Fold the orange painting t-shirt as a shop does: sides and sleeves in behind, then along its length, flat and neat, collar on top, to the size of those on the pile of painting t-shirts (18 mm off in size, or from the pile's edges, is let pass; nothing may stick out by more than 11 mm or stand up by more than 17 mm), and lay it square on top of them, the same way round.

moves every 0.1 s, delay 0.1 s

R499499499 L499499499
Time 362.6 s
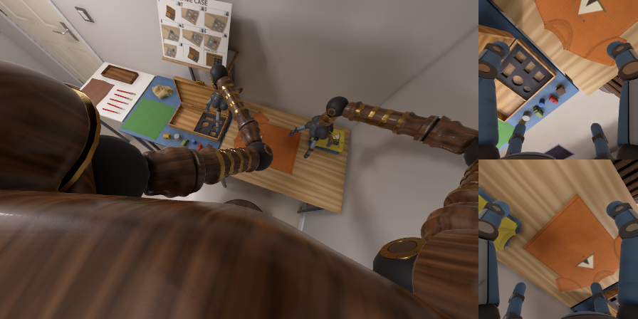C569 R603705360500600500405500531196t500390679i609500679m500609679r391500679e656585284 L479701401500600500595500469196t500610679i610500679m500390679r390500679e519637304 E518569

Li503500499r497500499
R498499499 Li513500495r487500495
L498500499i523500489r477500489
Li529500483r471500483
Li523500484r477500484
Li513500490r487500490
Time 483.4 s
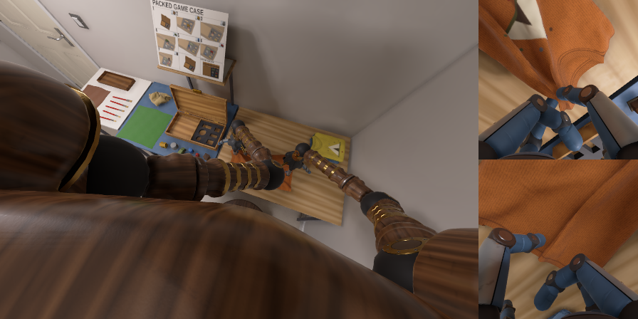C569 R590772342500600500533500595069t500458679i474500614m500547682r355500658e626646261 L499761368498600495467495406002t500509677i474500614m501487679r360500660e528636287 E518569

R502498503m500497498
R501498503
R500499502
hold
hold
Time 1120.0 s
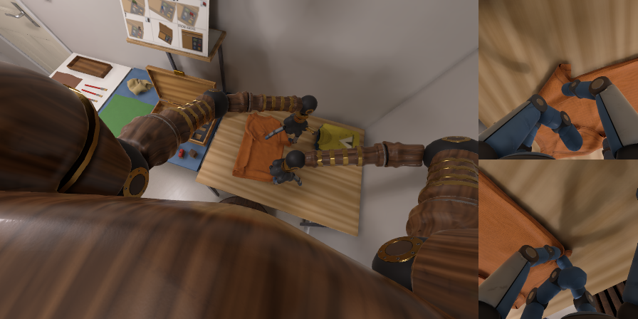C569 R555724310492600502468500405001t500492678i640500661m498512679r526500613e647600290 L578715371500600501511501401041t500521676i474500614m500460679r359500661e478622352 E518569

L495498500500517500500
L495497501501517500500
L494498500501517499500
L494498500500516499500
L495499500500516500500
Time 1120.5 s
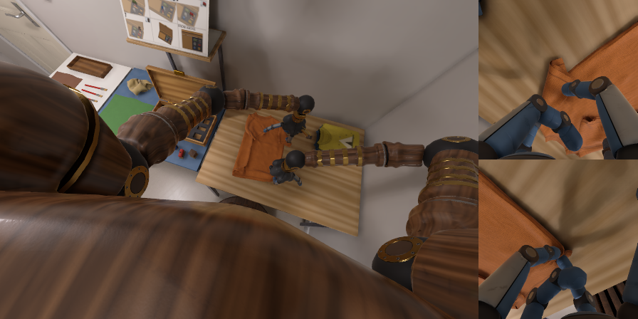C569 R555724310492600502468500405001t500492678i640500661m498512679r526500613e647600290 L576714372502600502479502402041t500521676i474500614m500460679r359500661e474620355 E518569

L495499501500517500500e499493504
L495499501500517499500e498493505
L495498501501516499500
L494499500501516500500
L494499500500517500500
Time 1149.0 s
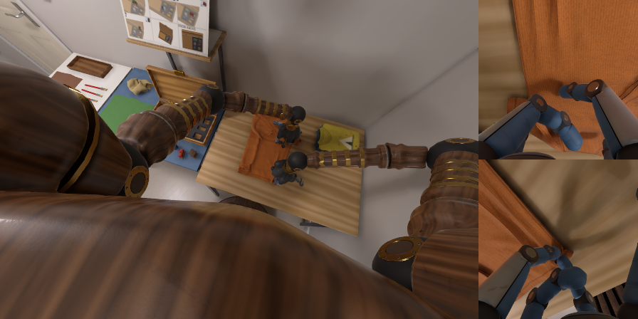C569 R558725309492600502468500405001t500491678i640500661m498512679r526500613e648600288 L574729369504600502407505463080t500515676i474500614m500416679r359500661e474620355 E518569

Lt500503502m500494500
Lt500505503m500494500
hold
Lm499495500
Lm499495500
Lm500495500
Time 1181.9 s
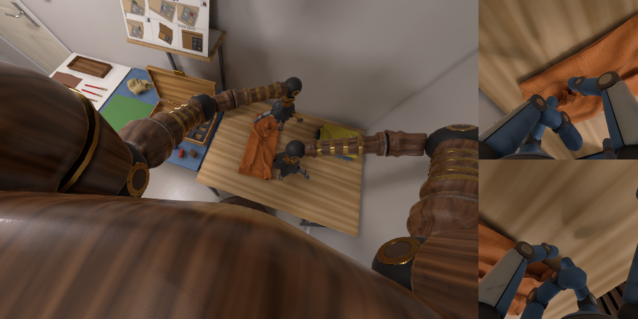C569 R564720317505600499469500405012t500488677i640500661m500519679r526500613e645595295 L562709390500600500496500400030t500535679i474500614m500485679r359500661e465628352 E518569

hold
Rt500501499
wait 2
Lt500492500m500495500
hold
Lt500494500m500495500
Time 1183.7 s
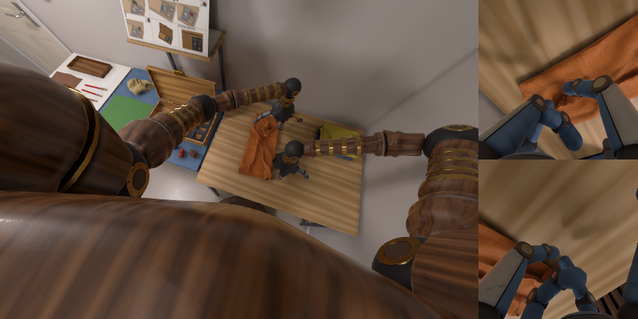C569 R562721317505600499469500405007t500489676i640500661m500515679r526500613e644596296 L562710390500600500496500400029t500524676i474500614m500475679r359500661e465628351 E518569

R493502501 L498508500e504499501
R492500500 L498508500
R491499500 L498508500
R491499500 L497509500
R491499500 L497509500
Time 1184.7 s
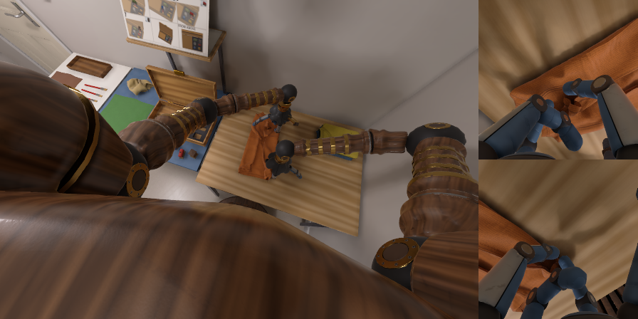C569 R554722318505600499469500405007t500489676i640500661m500515679r526500613e638600300 L560720391500600500496500400029t500524676i474500614m500475679r359500661e466630349 E518569

R489500499 L492504500
R490500499 L491501500
R490500499 L489500500
R490501499 L487500500
R489502498 L487500500e491500502
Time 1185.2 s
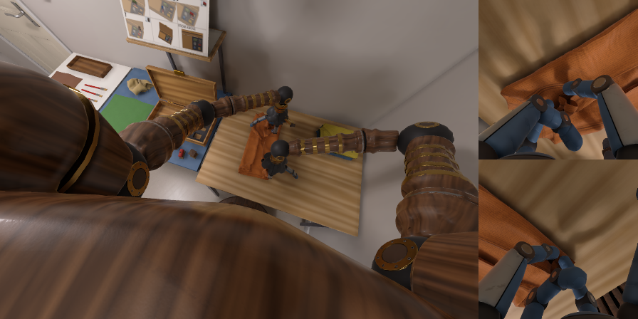C569 R548722318505600499469500405007t500489676i640500661m500515679r526500613e634603303 L556723392501600500496500400029t500524676i474500614m500475679r359500661e463632348 E518569

R489502498 L487499500e491499502
R490502499 L487498500
R490503499 L488499500
R489503498 L489499500
R489502498 L488499501
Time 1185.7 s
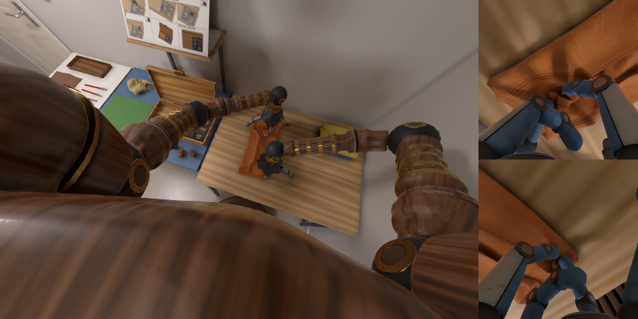C569 R543724318505600499469500405007t500489676i640500661m500515679r526500613e630606305 L550723392501600500496500400029t500524676i474500614m500475679r359500661e456633348 E518569

R490501498 L488499500
R490501498 L488500500
R490502498 L488500500
R490502498 L488499500
R490501498 L488499500
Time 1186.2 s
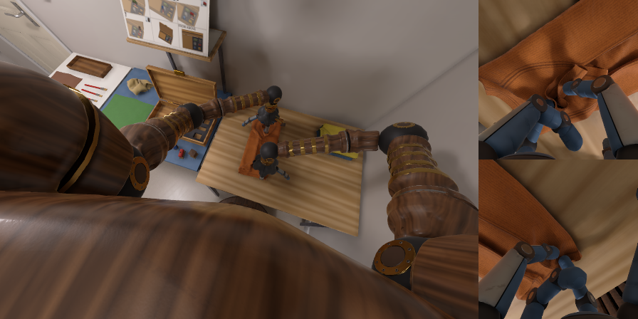C569 R537725317505600499469500405007t500489676i640500661m500515679r526500613e626609306 L544723393501600500496500400029t500524676i474500614m500475679r359500661e451635347 E518569

R490500498 L488500500
R490500498 L488499500e492499501
R489499498 L488499500e492498502
R489499497 L488499501
R490499498 L490499499
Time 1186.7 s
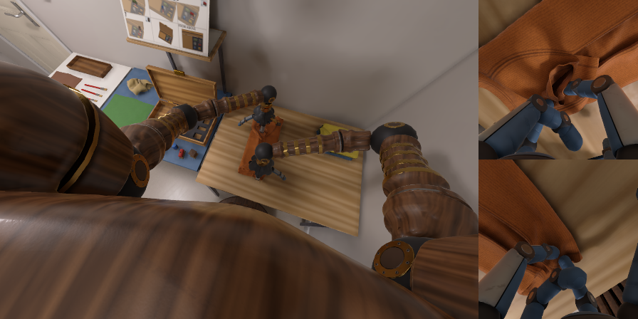C569 R532726317505600499469500405006t500489676i640500661m500515679r526500613e622611308 L537723394501600500496500400029t500524676i474500614m500475679r359500661e445636346 E518569

R491498498 L491499499
R493497499 L492499500
R495496499 L494497500
R496495500 L494495500
R497494500e498495504 L495493500
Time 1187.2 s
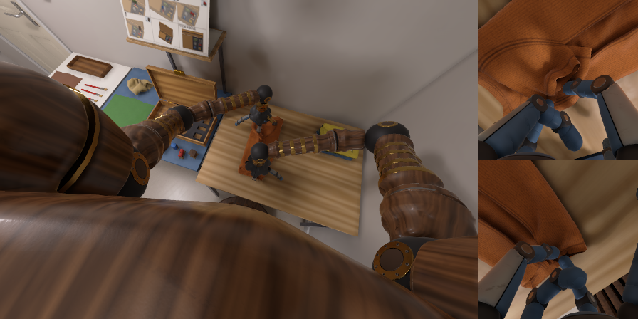C569 R528725316505600499469500405007t500489676i640500661m500515679r526500613e619612310 L533723394501600500496500400029t500524676i474500614m500475679r359500661e441637345 E518569

R497492499 L496491499
R497491499 L496490499
R498490499 L496489499
R499490500 L497488500
R499490499 L498489499
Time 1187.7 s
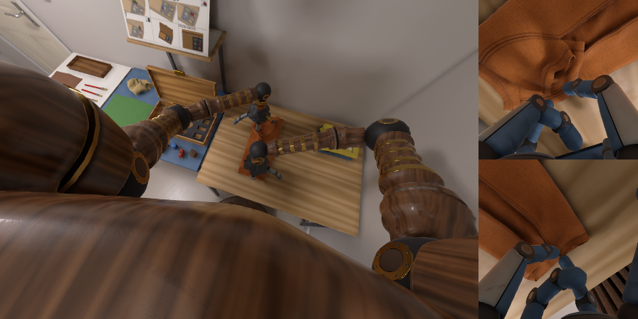C569 R526720316505600499469500405007t500489676i640500661m500515679r526500613e618610311 L530718394501600500496500400029t500524676i474500614m500475679r359500661e438636345 E518569

L500493499
R500498499
hold
hold
R500499499
hold
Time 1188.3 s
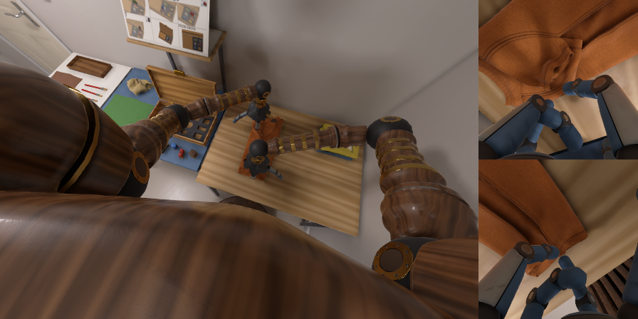C569 R526718316505600499469500405007t500489676i640500661m500515679r526500613e618609312 L530715394501600500496500400029t500524676i474500614m500475679r359500661e437636346 E518569

L500499498
R501499499
hold
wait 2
Rt500490502m500505501
hold
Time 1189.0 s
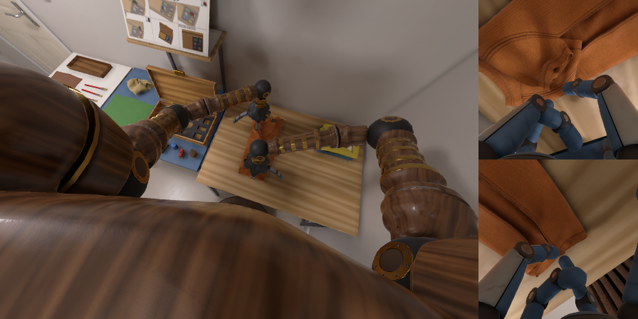C569 R526718316505600499469500405007t500488676i640500661m500515679r526500613e618609312 L530715394501600500496500400029t500524676i474500614m500475679r359500661e437636346 E518569

Rt500490501m500505500
Rt500493500m500505500
Rt500496499m500505500
Rt500500499m500505500
Rt500501499
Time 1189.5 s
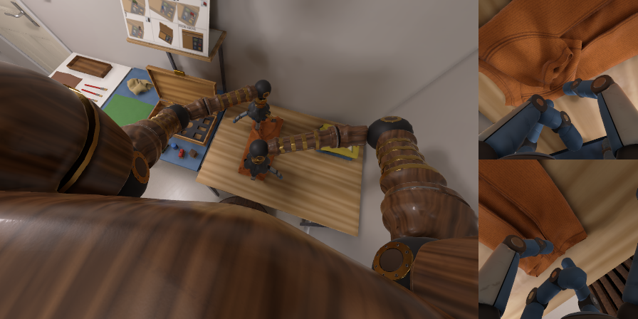C569 R526718316505600499469500405028t500475677i640500661m500523680r526500613e618609312 L530715394501600500496500400029t500524676i474500614m500475679r359500661e437636346 E518569

hold
hold
hold
R502499498500500501500 L499496497
R504498498 L498492494500501500500
R506498497500500502500 L497490492500502500500
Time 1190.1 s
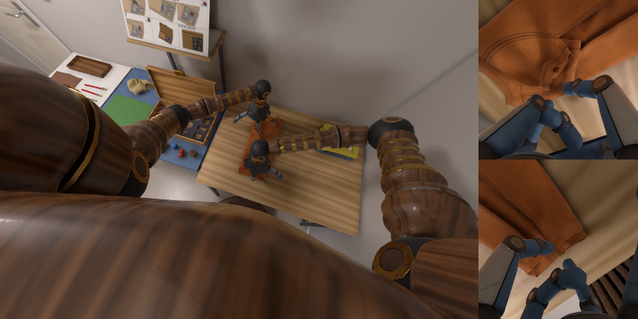C569 R527718316504600499469500405029t500476676i640500661m500525679r526500613e619609311 L530714393501600500496500400029t500524676i474500614m500475679r359500661e437636345 E518569

R507498496500500503500 L496489491500503500500e494497503
R508498496500500503500 L495490490e493497502
R508499497500500503500 L495492488500502500500
R508499497500500503500 L494493487500503500500
R508500496501500504500 L493494486500503500500
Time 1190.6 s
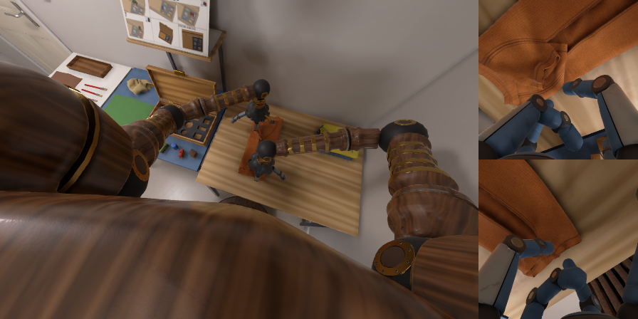C569 R530717315499600499469498405029t500476676i640500661m500525679r526500613e626607308 L527710388501600500491500400029t500524676i474500614m500475679r359500661e432635345 E518569

R507501496501500504500 L493495485499503501500
R507502497500501503500 L493495484499503501500
R507503498500501503500 L493496485500503500500
R506504498500500503500 L493498487500502500500
R504504498 L494498488500502500500e495500499
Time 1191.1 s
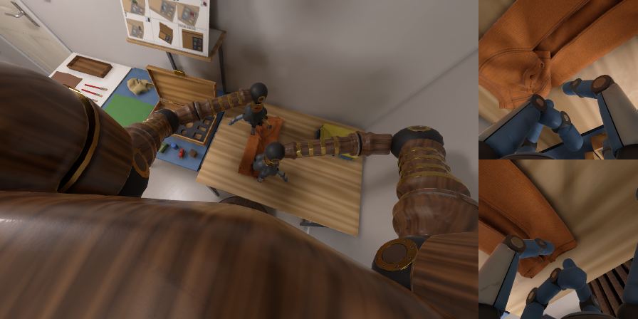C569 R534718314493600499468497405029t500476676i640500661m500525679r526500613e633607302 L523707380501600500485500401029t500524676i474500614m500475679r359500661e426638342 E518569

R504504499500500501500 L496498490
L497499494
hold
R500500499
hold
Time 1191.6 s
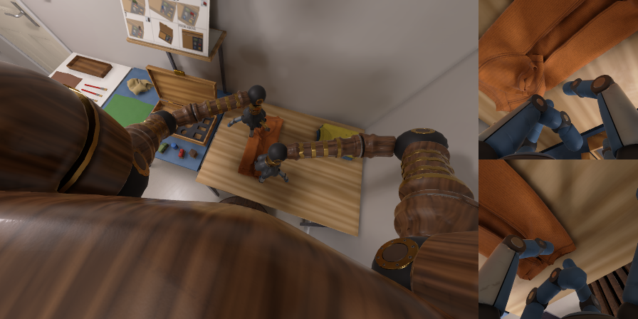C569 R535719314491600499468496405029t500476676i640500661m500525679r526500613e635607300 L522707377501600500484500401029t500524676i474500614m500475679r359500661e423638340 E518569

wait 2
Lt500493501m500505500
hold
Lt500492500m500505500
Lt500496500m500505500
hold
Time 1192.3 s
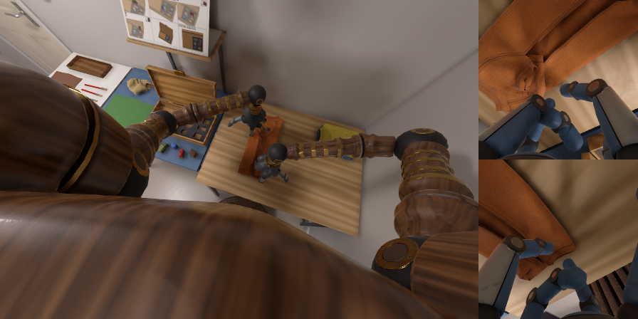C569 R535720314491600499468496405029t500476676i640500661m500525679r526500613e635607300 L522707377501600500484500401018t500517677i474500614m500479679r359500661e424638340 E518569

Lt500499500
hold
Lt500499499
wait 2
L505500500
L509500502500499500500
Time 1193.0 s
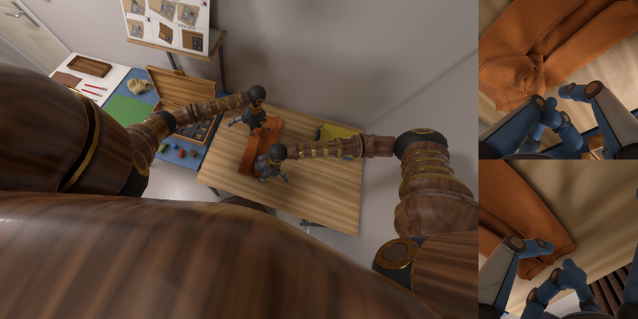C569 R535720314491600499468496405029t500476676i640500661m500525679r526500613e635607300 L522707378501600500484500401011t500514676i474500614m500483679r359500661e424638340 E518569

L511500503
L512500503500499500500
L511500503
L511500503500499500500
L511501503
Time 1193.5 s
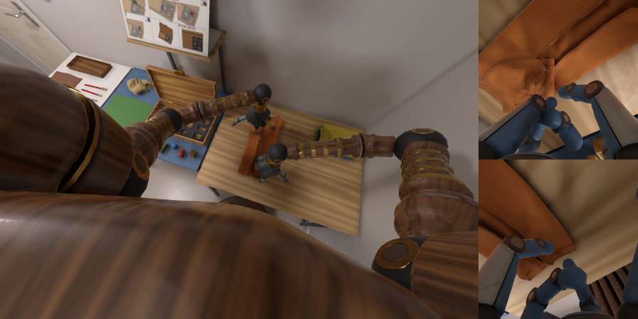C569 R535720314491600499468496405029t500476676i640500661m500525679r526500613e635607300 L528707380500600499486500401011t500514676i474500614m500483679r359500661e430637343 E518569

L511501503501499500500
L511501503501498500500
L512501503
L511502503500499499500
L511502504500499499500
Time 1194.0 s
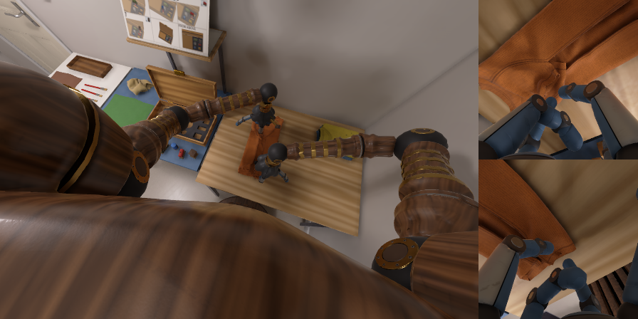C569 R535720314491600499468496405029t500476676i640500661m500525679r526500613e635607300 L535709382500600500488500401011t500514676i474500614m500483679r359500661e436637345 E518569

L511503503500499500500e513495506
L511503503501498500500
L511503504
L511503504
L511503504500499500500
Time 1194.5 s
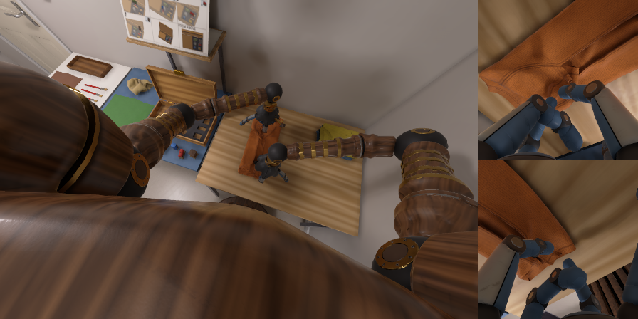C569 R535720314491600499468496405029t500476676i640500661m500525679r526500613e635607300 L541711385500600500491500400011t500514676i474500614m500483679r359500661e443635347 E518569

L511504504500498500500
L513505505
L513507505501498499500
L511508505
L509508504500499500500
